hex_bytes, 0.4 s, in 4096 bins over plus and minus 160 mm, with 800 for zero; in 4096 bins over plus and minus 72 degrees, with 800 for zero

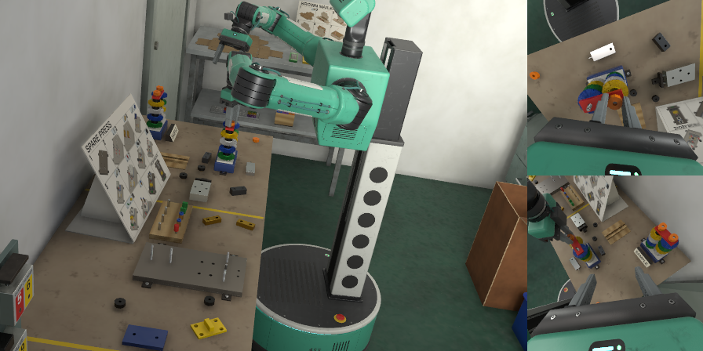R -39 669 2147, -28 82 -51, -88 0 48, 73. L 12 792 1907, 0 100 0, -52 0 -86, 26. Base. Camera 1771, 7 46 89, 99 -15 0

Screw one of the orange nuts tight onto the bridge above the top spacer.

80080080080080080056E7FF80D8037FF800B4DFFD800800800
